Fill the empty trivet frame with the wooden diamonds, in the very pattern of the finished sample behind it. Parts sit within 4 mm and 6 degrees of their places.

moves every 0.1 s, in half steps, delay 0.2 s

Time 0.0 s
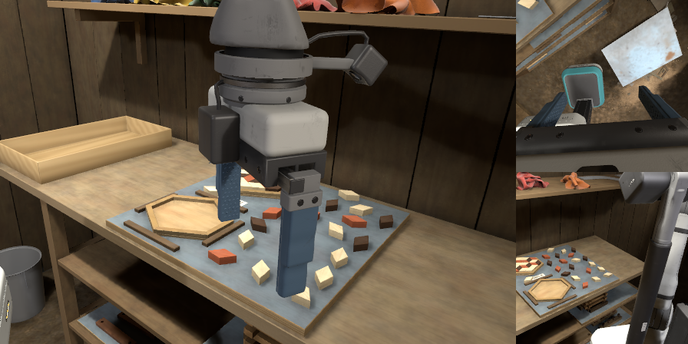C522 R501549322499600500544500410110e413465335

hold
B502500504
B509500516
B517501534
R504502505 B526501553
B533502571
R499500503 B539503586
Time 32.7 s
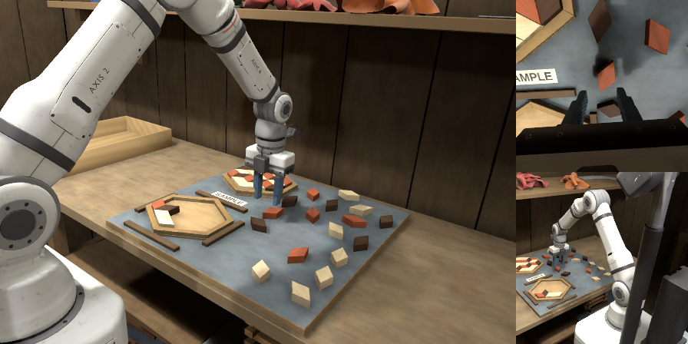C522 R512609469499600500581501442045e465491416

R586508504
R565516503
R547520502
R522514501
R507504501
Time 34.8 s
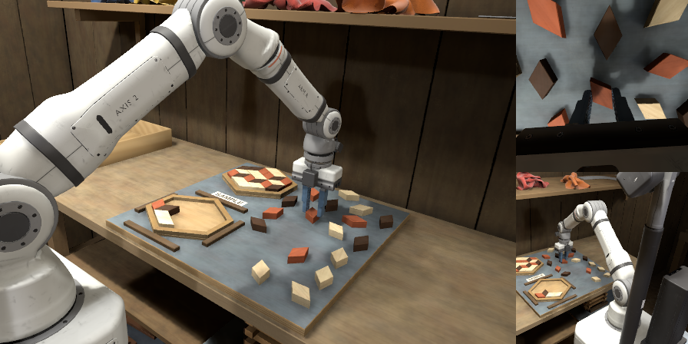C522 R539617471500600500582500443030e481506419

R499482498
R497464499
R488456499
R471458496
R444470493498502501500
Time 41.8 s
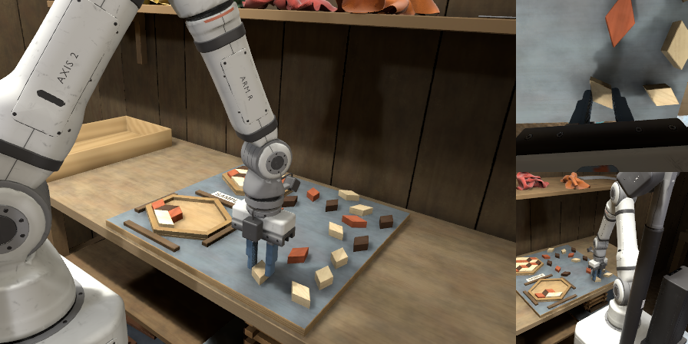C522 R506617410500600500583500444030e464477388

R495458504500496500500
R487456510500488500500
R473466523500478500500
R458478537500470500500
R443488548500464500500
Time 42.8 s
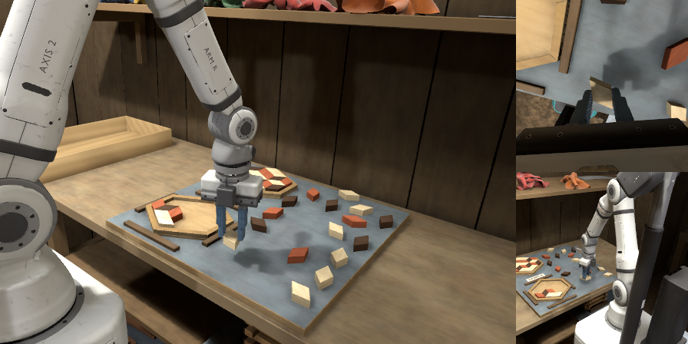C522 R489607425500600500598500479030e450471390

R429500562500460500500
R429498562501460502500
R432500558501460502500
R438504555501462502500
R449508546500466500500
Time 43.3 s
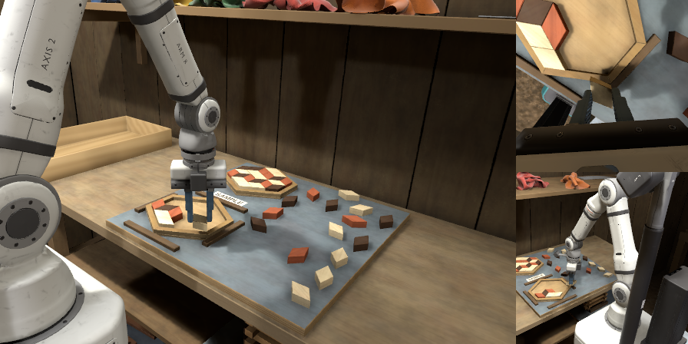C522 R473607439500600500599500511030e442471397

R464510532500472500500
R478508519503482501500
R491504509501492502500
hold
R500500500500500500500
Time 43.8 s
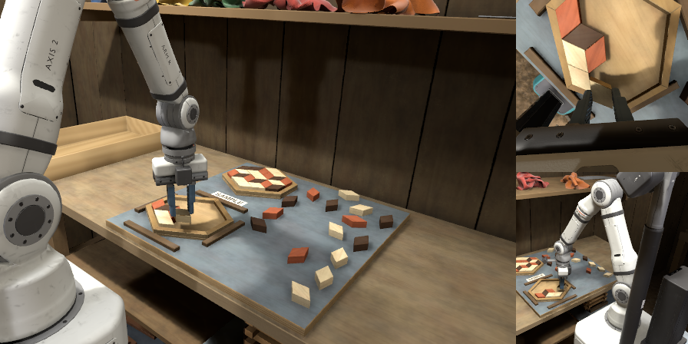C522 R461609449500600500592500538030e438473403

hold
hold
R499504498
R499512498
R497516499
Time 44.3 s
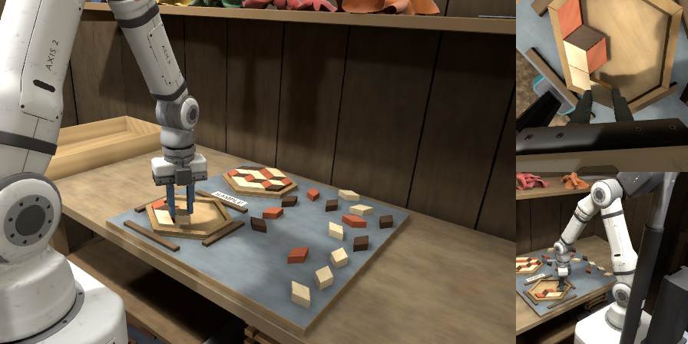C522 R461609449500600500592500538030e438473403

R496518502
R496516502
R498512501
R499508498
R499506498500500500510
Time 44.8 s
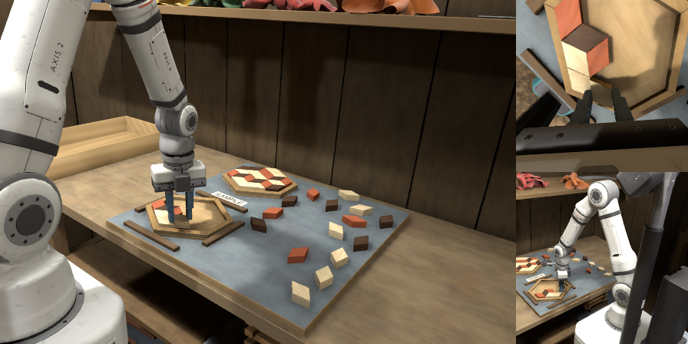C522 R460613449500600500592500538030e439474406

R499504498500500500507
hold
hold
R500496500500500500505
R500488500
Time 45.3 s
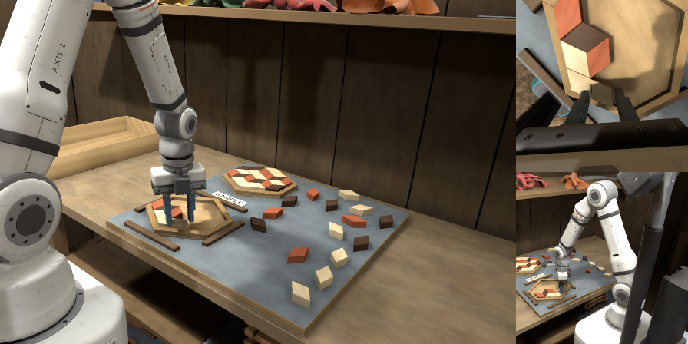C522 R460614449500600500592500538039e439475407

R501480502
R510476507500502500500
R524476513500508500500
R545484525500514500500
R562492538500520500500
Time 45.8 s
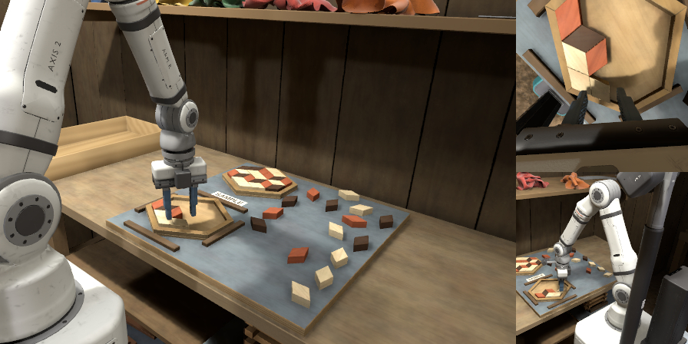C522 R460611449500600500593500538044e439474405

R577498548500524500500
R586498553500526500500
R589498554500528500500
R589500554502528499500
R589500554501528497500
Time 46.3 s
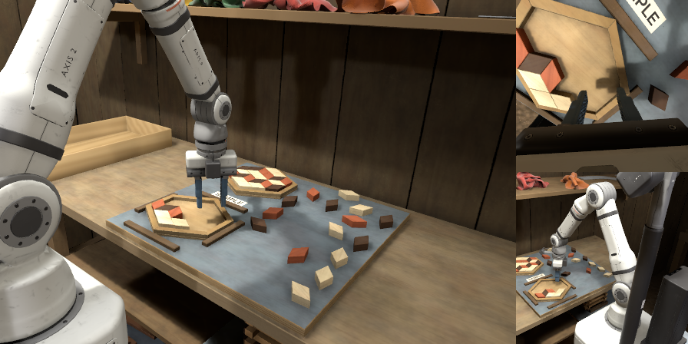C522 R479608461500600500598500519044e446478409

R589500554499528498500
R589498554500528500500
R589500554502528499500
R591498553502528499500
R588500552500528500500
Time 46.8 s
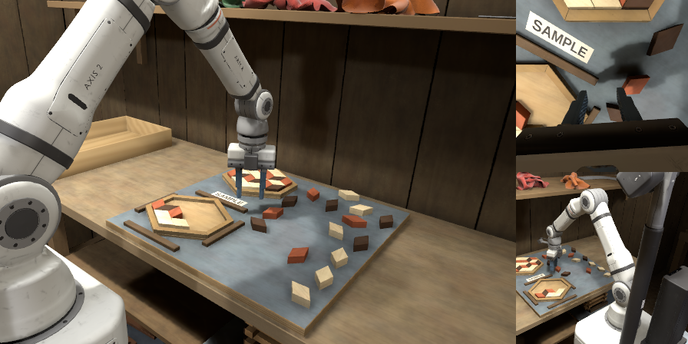C522 R502608474500600500600500494044e458488418

R583504550500526500500
R571510544502524499500
R554516535501518497500
R537518523501512497500
R518514511500506500500
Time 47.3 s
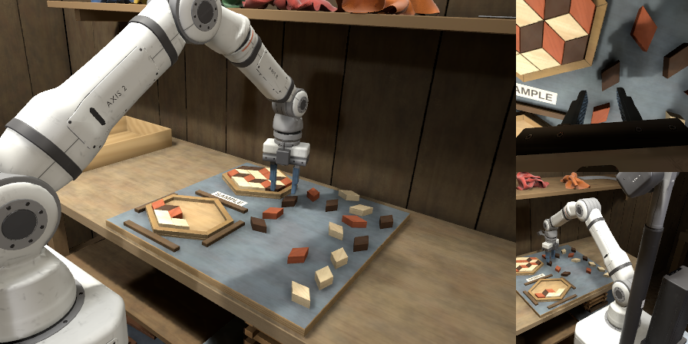C522 R522610487500600500596501471044e470502425

hold
hold
R500498500
R500502500
R500514500
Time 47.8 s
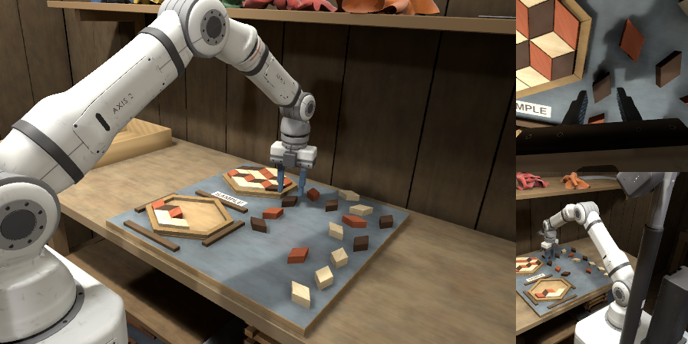C522 R526612489500600500594500467044e473507428

R498524501500498500496
R498524501
R500518500
hold
hold
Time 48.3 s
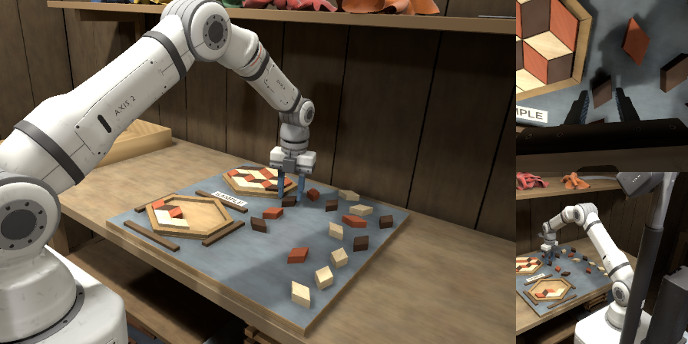C522 R526616489500600500595500468040e474509429

hold
R500498500502500499460
hold
hold
hold
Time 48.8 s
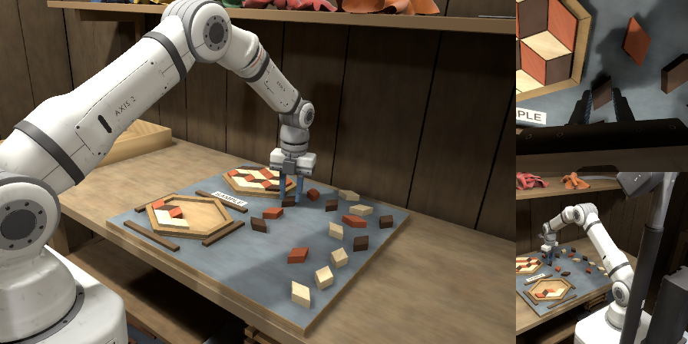C522 R526617489500600501595500468031e474510429

R500490500
R499472498
R492458497500502500500
R481456491500504500500
R462464480498506501500
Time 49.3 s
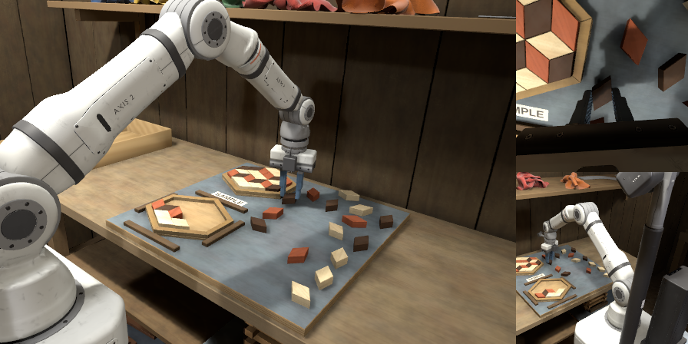C522 R526613489500600501595500468030e473508428

R439478469498508501500
R420488460500512500500
R408496454500514500500
R402498451500514500500
R399500450498514501500
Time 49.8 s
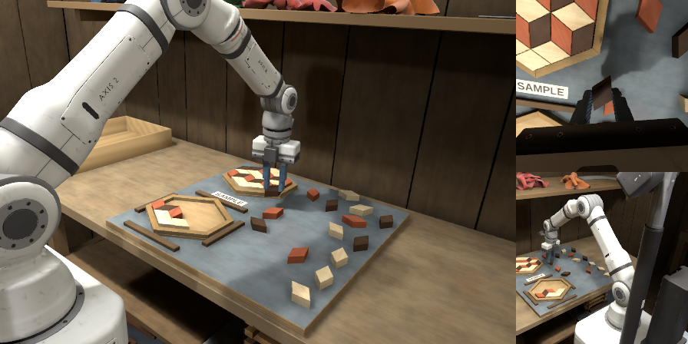C522 R514607484500600500593500462030e466497423

R399500450498514501500
R399500450499514503500
R401500449501514502500
R399500450500514500500
R403500452500514500500
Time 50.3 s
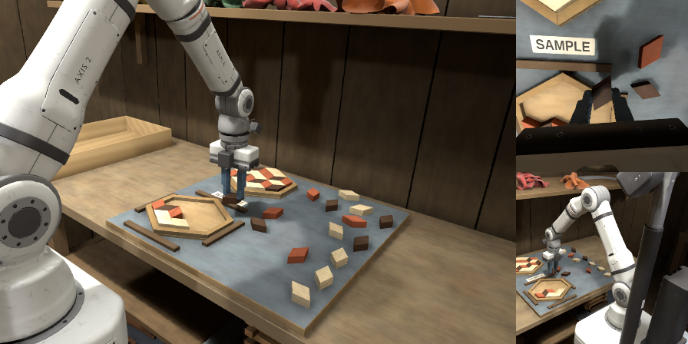C522 R486607470500600500586500450030e452483415

R412502457501512502500
R429506465499510503500
R448512473498508501500
R469510486
R486506493500502500500
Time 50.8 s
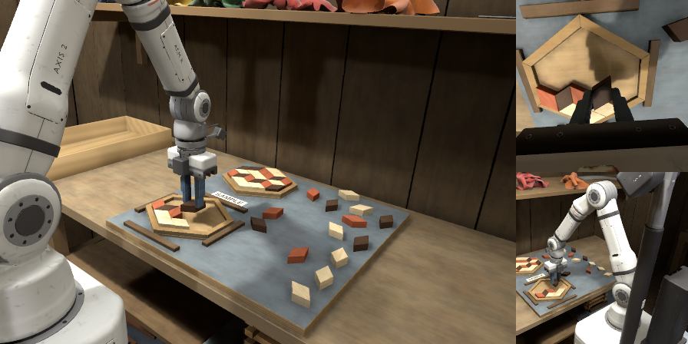C522 R466608459500600500581500441030e440476408

R497500497
hold
hold
hold
R503506501
R503512501
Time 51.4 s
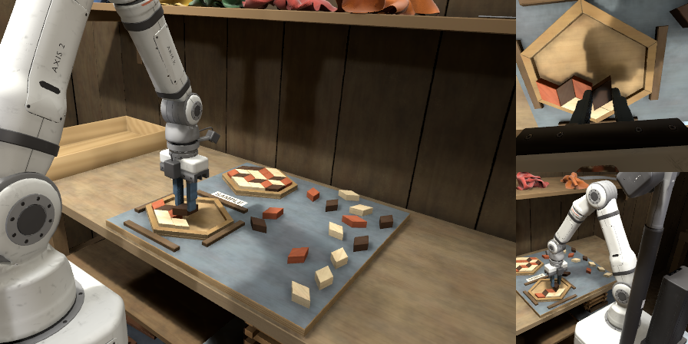C522 R462609457500600500580500439030e439475408

R499516498
R494516496
R494514496
R497512499
R498510501
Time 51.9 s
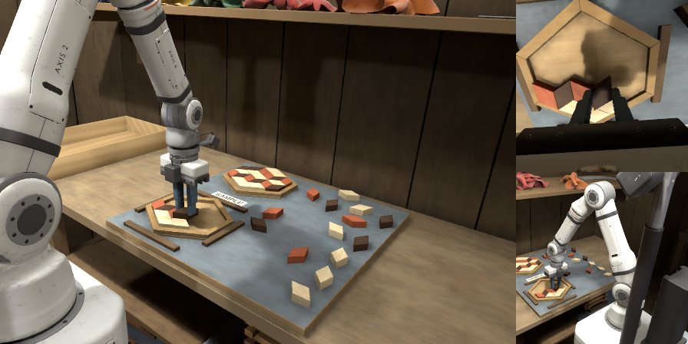C522 R462612457500600500580500439030e440476409

R498508501501500502510
R500504500501500502507
hold
R500500500
R498498501499500498508
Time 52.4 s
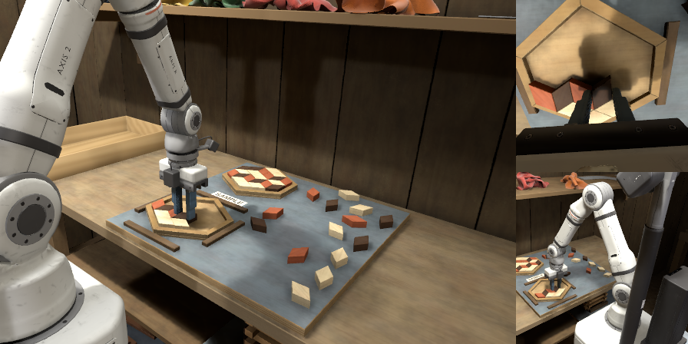C522 R461614457500600500580500440036e440477411

R500490500
R502480499
R512474501
R525476506
R549484515500498500500
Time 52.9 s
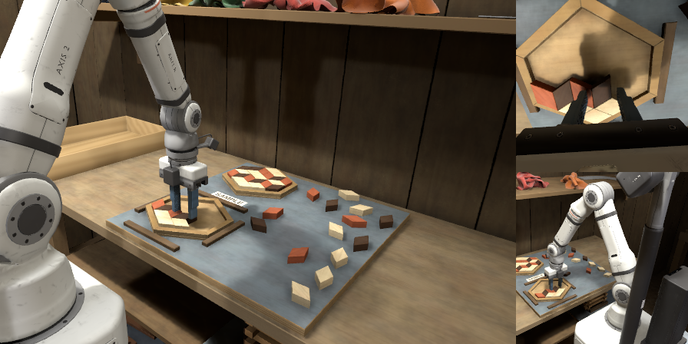C522 R461612457500600500580500439045e440476410

R571492520500496500500
R588496523500496500500
R595498524500496500500
R598500525500496500500
R599500527500494500500
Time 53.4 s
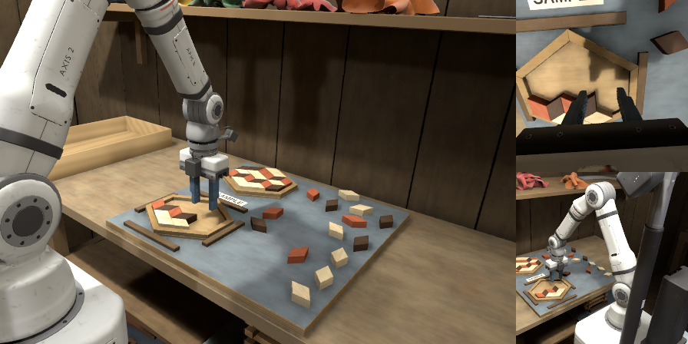C522 R475609461500600500581500441045e445478410

R599500527
R596500526501496497500
R591504524501496497500
R581508522500496500500
R561514518500496500500
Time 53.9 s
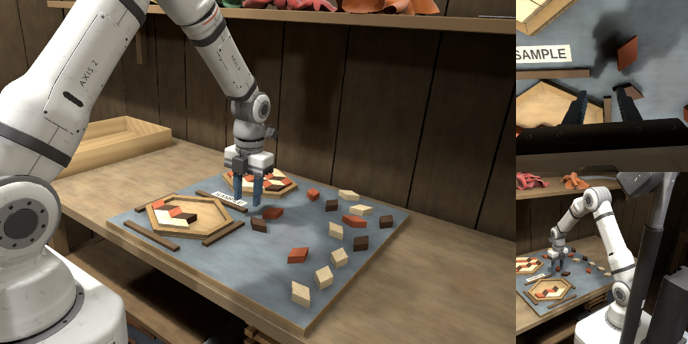C522 R500609467500600500583500444045e458486415

R543518511
R520512504
R507504501
hold
hold
